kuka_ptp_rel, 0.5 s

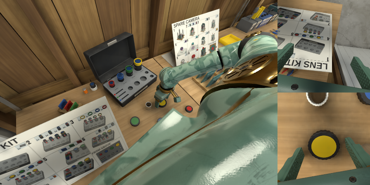R joints 31 75 -73 110 74 -65 58, 283 -399 822, 0 0 -100, -4 100 0, 79. L joints 80 62 -66 127 139 -131 94, 363 268 1127, 0 1 -100, 30 95 1, 110. Torso joints 417. Base. Head -42 55. Camera 95 -48 1443, 43 -38 -82, -67 -74 0

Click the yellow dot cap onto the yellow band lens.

R: PTP_REL {A1 -0.30, A2 -0.65, A3 -0.11, A4 -0.95, A5 -0.46, A6 0.52, A7 -0.33}
